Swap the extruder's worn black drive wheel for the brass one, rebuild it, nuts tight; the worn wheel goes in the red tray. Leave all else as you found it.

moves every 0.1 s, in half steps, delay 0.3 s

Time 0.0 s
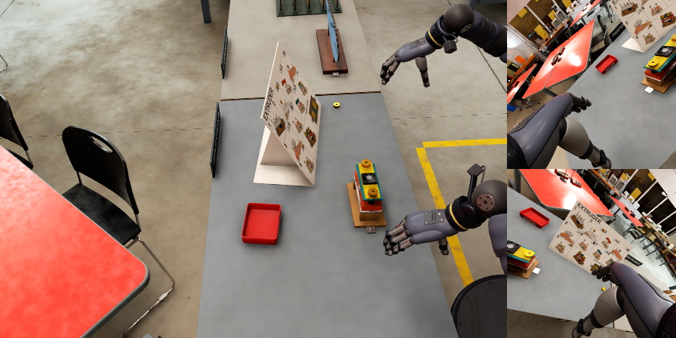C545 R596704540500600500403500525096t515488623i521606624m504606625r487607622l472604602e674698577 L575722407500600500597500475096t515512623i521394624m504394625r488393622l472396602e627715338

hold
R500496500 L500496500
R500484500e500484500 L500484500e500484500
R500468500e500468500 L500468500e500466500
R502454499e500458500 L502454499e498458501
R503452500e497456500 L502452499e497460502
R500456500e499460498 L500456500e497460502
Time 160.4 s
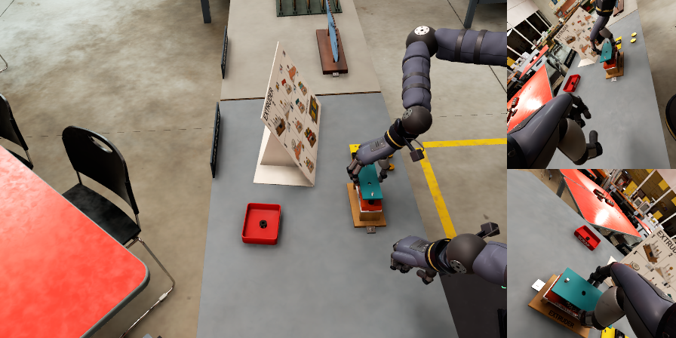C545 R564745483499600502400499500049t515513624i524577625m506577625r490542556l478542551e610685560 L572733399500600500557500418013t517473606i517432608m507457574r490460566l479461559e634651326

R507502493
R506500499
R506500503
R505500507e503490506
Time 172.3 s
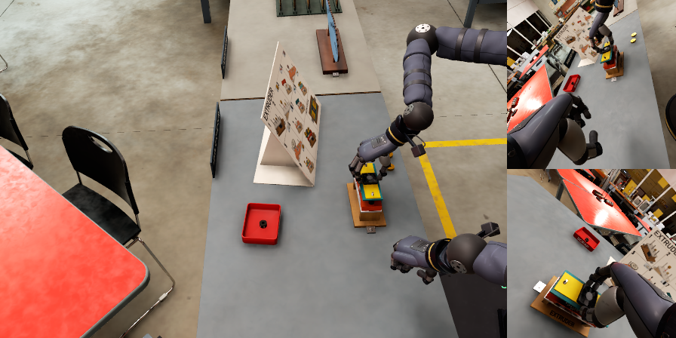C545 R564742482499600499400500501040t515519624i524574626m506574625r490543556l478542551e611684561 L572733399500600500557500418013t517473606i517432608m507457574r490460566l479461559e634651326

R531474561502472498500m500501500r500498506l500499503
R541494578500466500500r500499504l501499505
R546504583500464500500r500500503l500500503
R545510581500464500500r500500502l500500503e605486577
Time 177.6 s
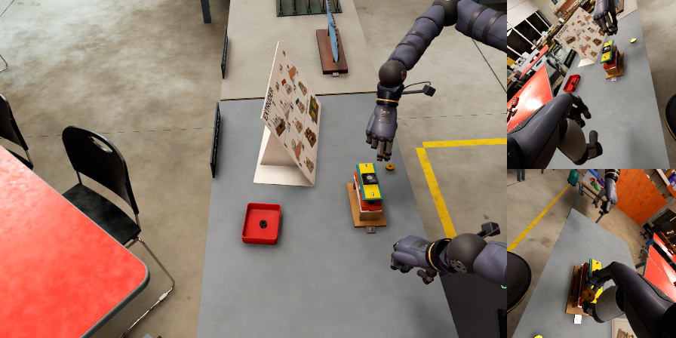C545 R576735496501600500471500404018t515530624i524564625m506563625r490542556l478541552e629672580 L572733399500600500557500418013t517473606i517432608m507457574r490460566l479461559e634651326

R472506429498474500500
R480502452500482502500
R489500477500490502500
hold
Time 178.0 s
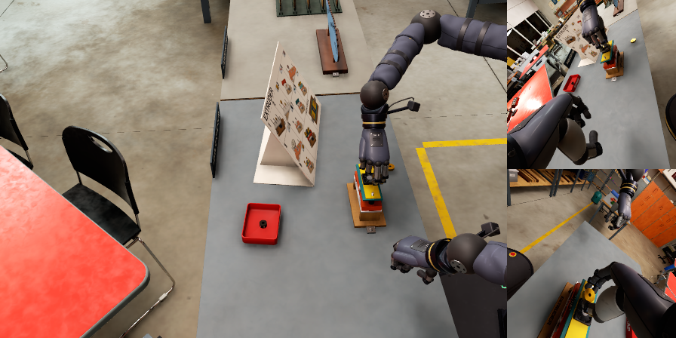C545 R567737475500600500498500400018t515530624i524564625m506563625r490543556l478542551e611676562 L572733399500600500557500418013t517473606i517432608m507457574r490460566l479461559e634651326

hold
hold
hold
hold
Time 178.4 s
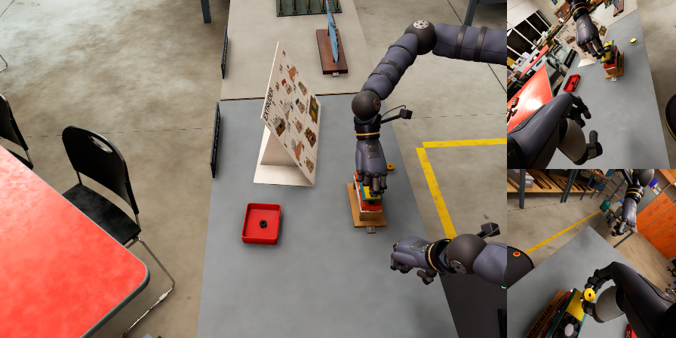C545 R564737468500600500507500400018t515530624i524564625m506563625r490543556l478542551e606678555 L572733399500600500557500418013t517473606i517432608m507457574r490460566l479461559e634651326

R500502500
R500506502498500500500
R498510502
R498510502
R500510500
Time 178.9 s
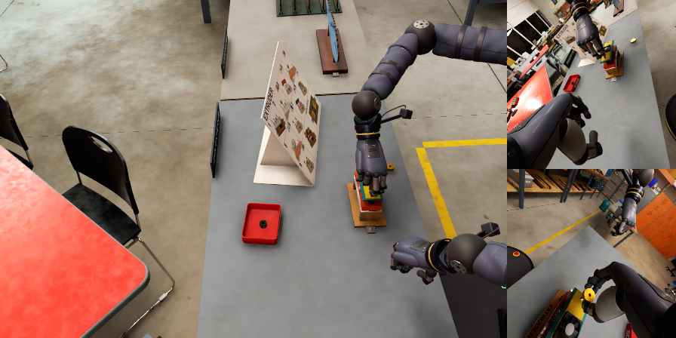C545 R564737468500600500507500400018t515530624i524564625m506563625r490543556l478542551e606678555 L572733399500600500557500418013t517473606i517432608m507457574r490460566l479461559e634651326

R502510500
R502508500
R500508500
R500508500
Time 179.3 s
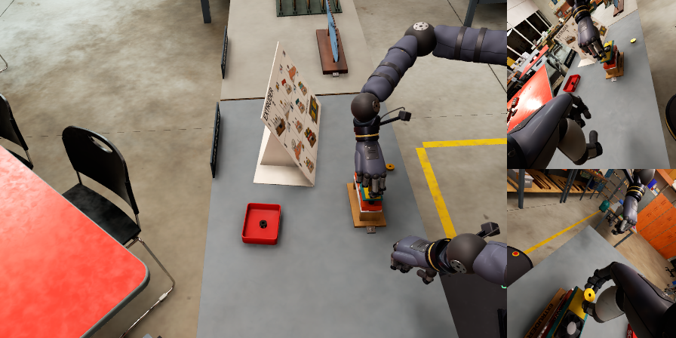C545 R564739469500600499507499400018t515530624i524564625m506563625r490543556l478542551e606680555 L572733399500600500557500418013t517473606i517432608m507457574r490460566l479461559e634651326

hold
hold
R502500500502516500500
R502498498502534500500e503466512
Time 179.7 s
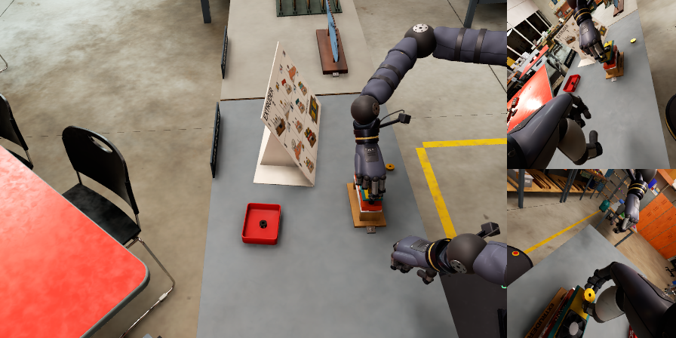C545 R564741469500600499507499400018t515530624i524563625m506563625r490543556l478542551e607681555 L572733399500600500557500418013t517473606i517432608m507457574r490460566l479461559e634651326

R500498498502546500500e503446512
R500498500500554500500
R500500500500558500500
R502500500500558500500
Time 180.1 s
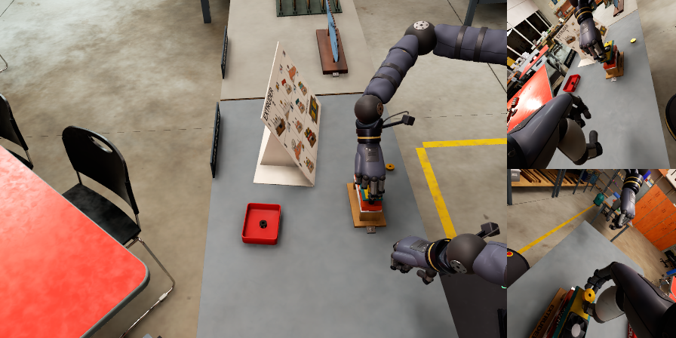C545 R564741468500600500494500400018t515530624i524563625m506562625r490543556l478542551e607678556 L572733399500600500557500418013t517473606i517432608m507457574r490460566l479461559e634651326

R502500500500558500500e502482502
R502500498500558498500e503532508
R502500498500560498500t504518495e503562508 Le500502500
R500500500500570500500e500578498
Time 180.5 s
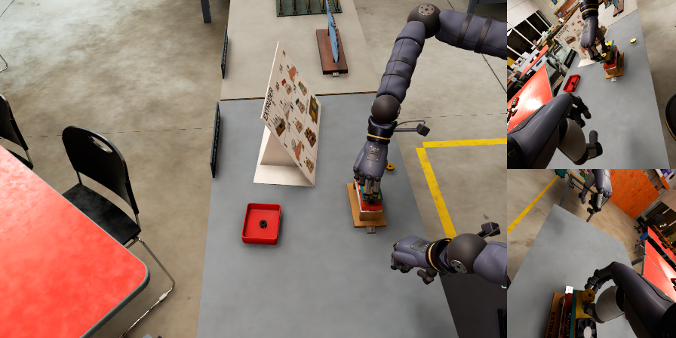C545 R564741469500600501454500411018t514530624i524563625m506563625r490543556l478542551e608666557 L572733399500600500557500418013t517473606i517432608m507457574r490460566l479461559e634651326

R500500500500588500500
R500498498500582500500
R500498498500546502500
hold
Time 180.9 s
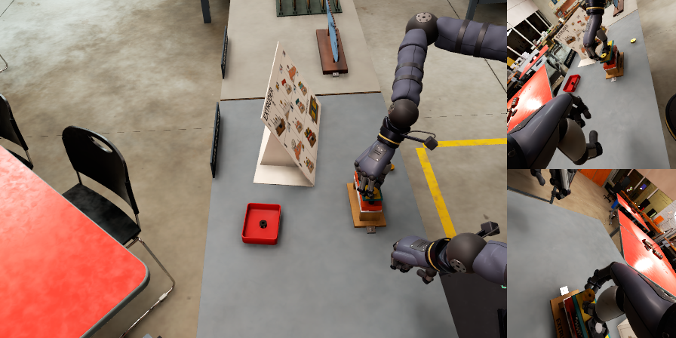C545 R564741468500600500419500441018t514530624i524563625m506563625r490543556l478542551e608676558 L572733399500600500557500418013t517473606i517432608m507457574r490460566l479461559e634651326

Rt505518494i498491497
hold
R496500496t503510497i499495498m500496498
R485502490t499501500i500499500m500499500
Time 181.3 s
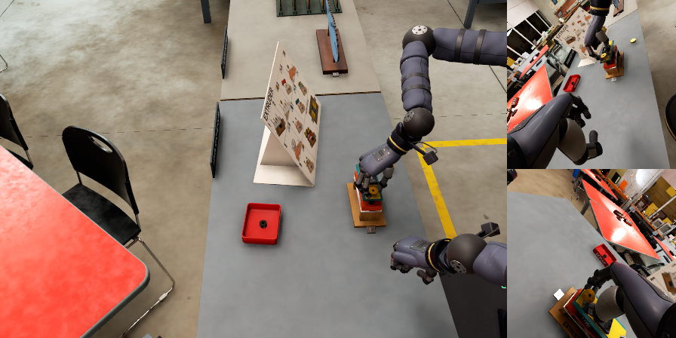C545 R564741468499600500403499475018t514529624i524563625m506563625r490543556l478542551e606681554 L572733399500600500557500418013t517473606i517432608m507457574r490460566l479461559e634651326

R478502482t499499500i501502500m500502500
R477500476t500501500i501505501m500505501
R477502478t501503499i500506500m500506500
R478504482t502503499i500507500m500508500r500499502l500499501
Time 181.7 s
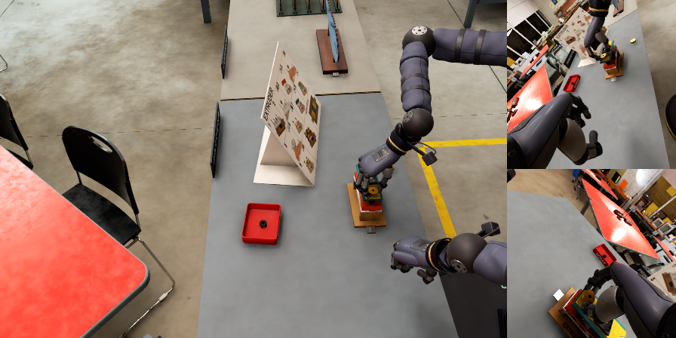C545 R563741468500600500403500475021t514525625i524561625m506561625r490543556l478542551e605682553 L572733399500600500557500418013t517473606i517432608m507457574r490460566l479461559e634651326

R475504495t501505498i500506500r500498504l501498503
R471502507t500505498i500504500m500504500r500496505l501498506
R472500519t498506498r500498506l500499503
R479502529t496506499r500500504l500500502e506492513
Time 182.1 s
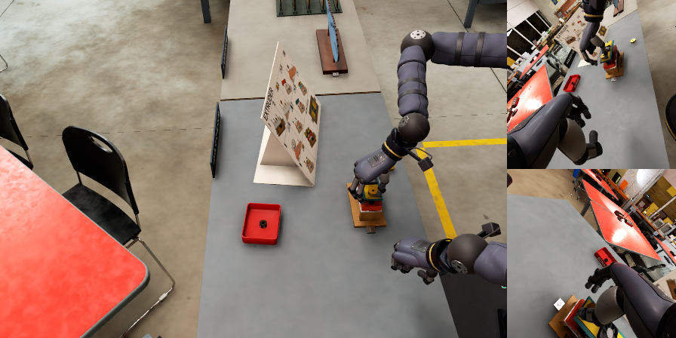C545 R560741463500600500403500474035t515517625i524568625m506568625r490543556l478542551e603682548 L572733398500600500557500418013t517473606i517432608m507457574r490460566l479461559e634651326

R492502537t493503500r500501503l500500502
R508504537t492499500r500500502
R519504530t492495501r500500502
R526504517t494491502r500500502l500500502
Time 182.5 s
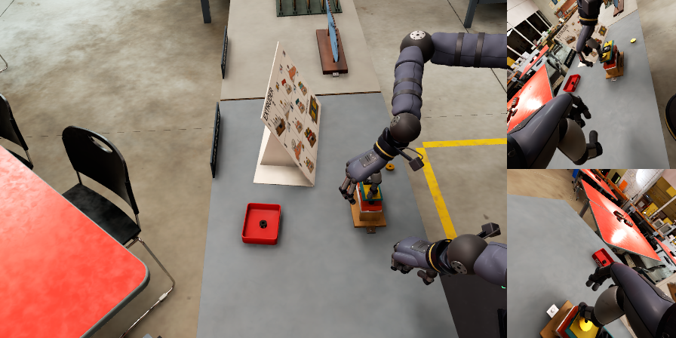C545 R555741464499600500403499475031t521525623i524572625m506572625r490540563l478540556e603681548 L572733398500600500557500418013t517473606i517432608m507457574r490460566l479461559e634651326

R524504499t497489502
R520504482t500489502l501500501
R515504472t503491501
R512502468500500498500t508493501l501499501
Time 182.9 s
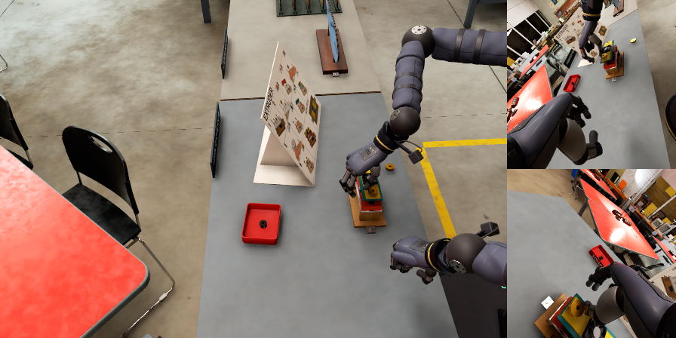C545 R557741470499600500403499475028t511529623i524572625m506572625r490540565l478540558e606681553 L572733399500600500557500418013t517473606i517432608m507457574r490460566l479461559e634651326

R504502467t513498502
R493502473t515505502
R480502484t512511501
R472502501t507513499
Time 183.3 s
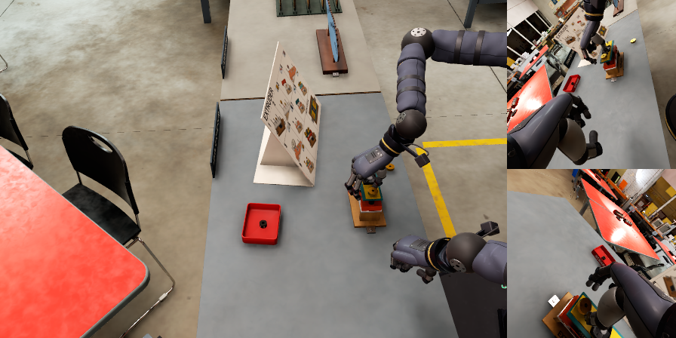C545 R560741467500600500403500475043t503513623i524572625m506572625r490541566l479539559e604682551 L572733399500600500557500418013t517473606i517432608m507457574r490460566l479461559e634651326

R474502517t502510499e500490504
R483500528t499507499e506490515
R496500533t496503499
R510502535t493500500
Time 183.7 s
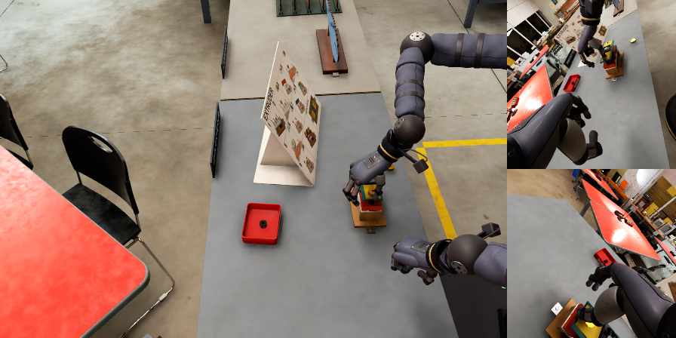C545 R556741463500600500403500475038t521518625i524572625m506572625r490540566l479539560e603683547 L572733398500600500557500418013t517473606i517432608m507457574r490460566l479461559e634651326

R519504528t491495501
R526504515t490490502
R526504501t492486502
R524504485t496483502
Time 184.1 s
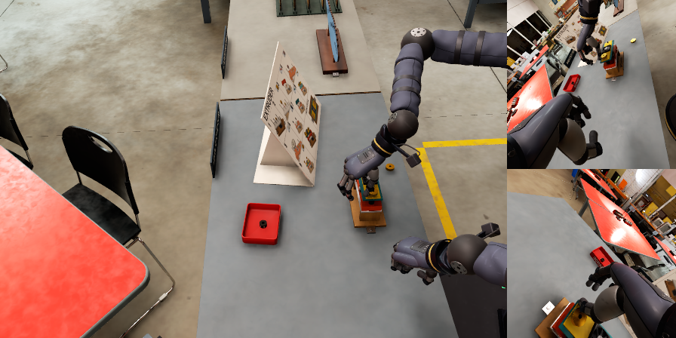C545 R555741468499600500403499475025t523532622i524572625m506572625r490540566l479539560e604681551 L572733398500600500557500418013t517473606i517432608m507457574r490460566l479461559e634651326

R519504472t500484502
R514502464t505487502
R506502465t511493502
R495500470t514501501
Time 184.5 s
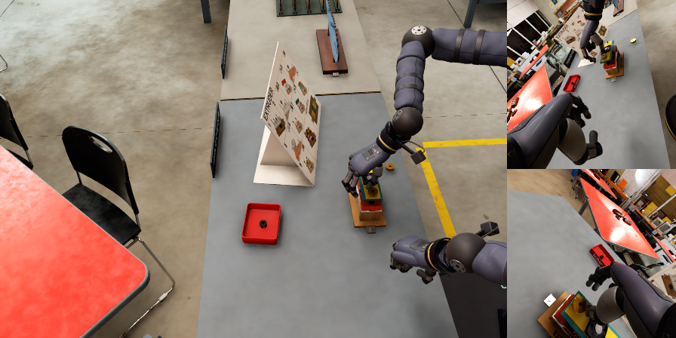C545 R558741470499600500403499475030t508527623i524572625m506572625r490540566l479539560e605682553 L572733399500600500557500418013t517473606i517432608m507457574r490460566l479461559e634651326

R482500484t513508501
R474500501t508512500
R474502517t504511500
R481500528t499510499e506490513
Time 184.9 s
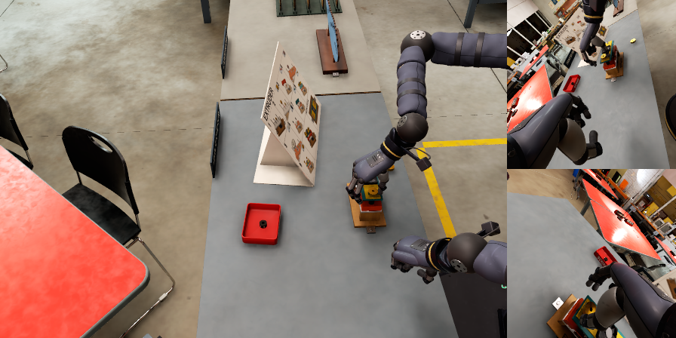C545 R559742464500600500403500475049t512508625i524572625m506572625r490540566l479539560e603683548 L572733399500600500557500418013t517473606i517432608m507457574r490460566l479461559e634651326

R494500533t496509499
R508502535
R519504530t491499500
R524504517t489492501
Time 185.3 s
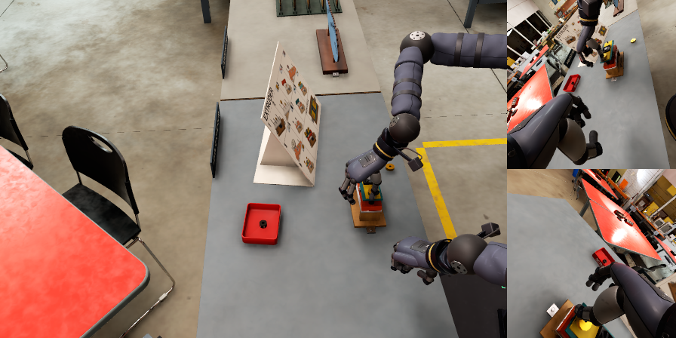C545 R555741465500600500403500475036t526521625i524572625m506572625r490540566l479539560e603682548 L572733398500600500557500418013t517473606i517432608m507457574r490460566l479461559e634651326

R527506503t488487502
R526506485t491483503
R523506473t495480503
R516504466t502481503
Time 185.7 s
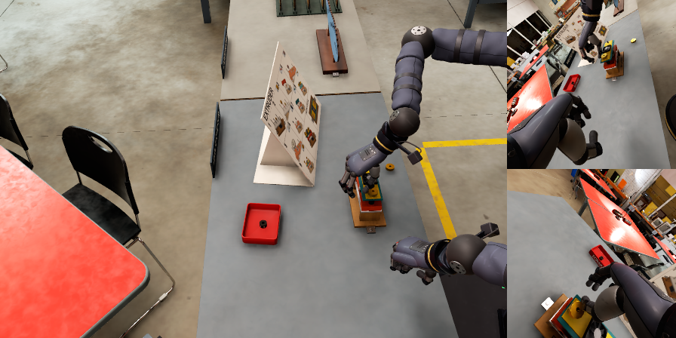C545 R556741470499600500403499475021t519536621i524572625m506572625r490540566l479539560e605681553 L572733399500600500557500418013t517473606i517432608m507457574r490460566l479461559e634651326

R510504465t508483503
R500502468t514490503
R488500479t519501502
R475500493t516510501
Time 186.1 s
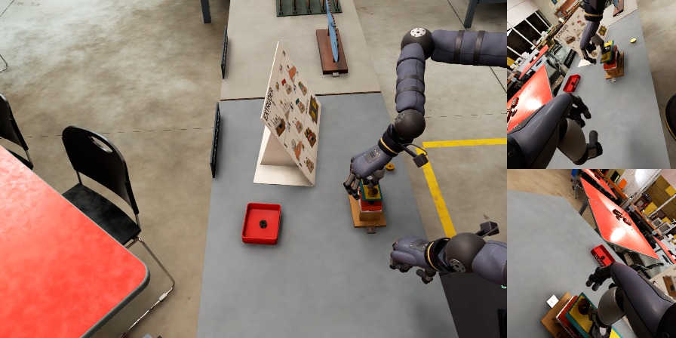C545 R559742467500600501403500475036t499521622i524572625m506572625r490540566l479539560e604682551 L572733399500600500557500418013t517473606i517432608m507457574r490460566l479461559e634651326

R471502511t511514500
R479502527t504517500e506490515
R492500535t499515499
R506502538t492512499
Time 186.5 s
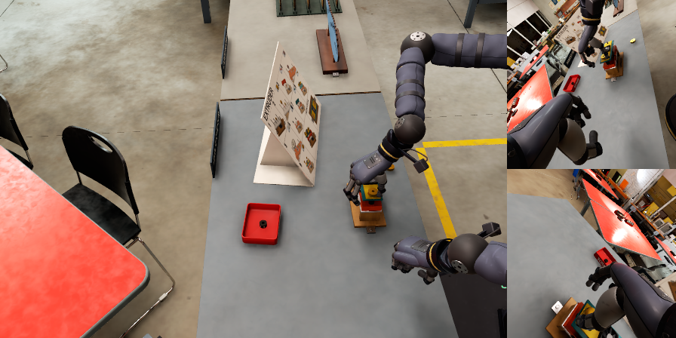C545 R557742463500600500403500475051t518505625i524572625m506572625r490540566l479539560e603683547 L573733398500600500557500418013t517473606i517432608m507457574r490460566l479461559e634651326

R516502532t488506500
R523504522t486497501
R525506507t485490503 L500498504
R525506489t487484503
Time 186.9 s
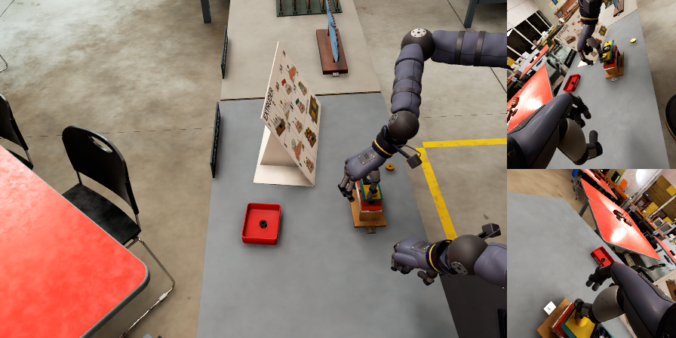C545 R555741467500600499403499475028t530529623i524572625m506572625r490540566l479539560e604681551 L572733398500600500557500418013t517473606i517432608m507457574r490460566l479461559e634651326

R523506475t491479504
R518506468t496475504
R514506468t502472505
R509506471t507470505
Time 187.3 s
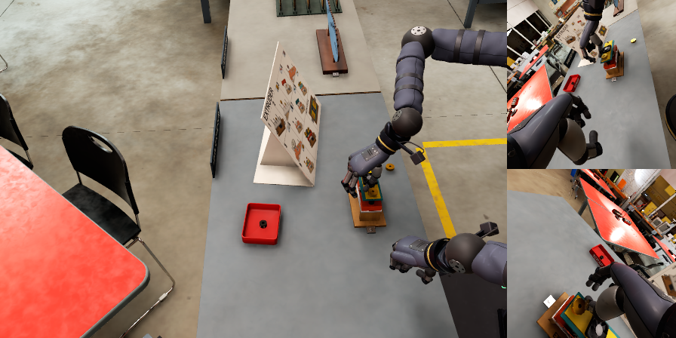C545 R558741469499600500403499476018t513539621i524572625m506572625r490540566l479539560e605682553 L572733399500600500557500418013t517473606i517432608m507457574r490460566l479461559e634651326

R502506480t510470504
R495508491t514471504 L506498497
R494508503t519473503
R498508516t523476502
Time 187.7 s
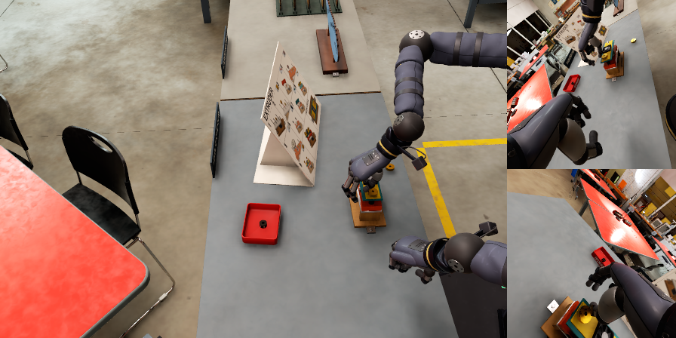C545 R557741465499600500403499475025t500532621i524572625m506572625r490540566l479539560e603682549 L572733399500600500557500418013t517473606i517432608m507457574r490460566l479461559e634651326

R509508523t523478501e511498523
R523508526t519480500e513496527
R534508518t514481500
R539508506
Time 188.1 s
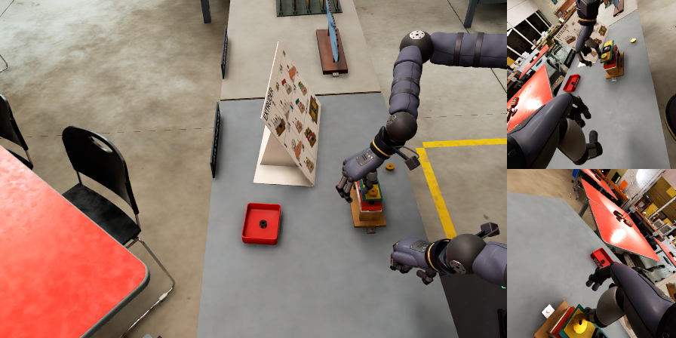C545 R553741466499600500403499474036t510520624i524572625m506572625r490540566l479539560e603682549 L572733398500600500557500418013t517473606i517432608m507457574r490460566l479461559e634651326

R545504491t510481499
R550498480t508493499
R540498483t494510500
R521500494t489518500
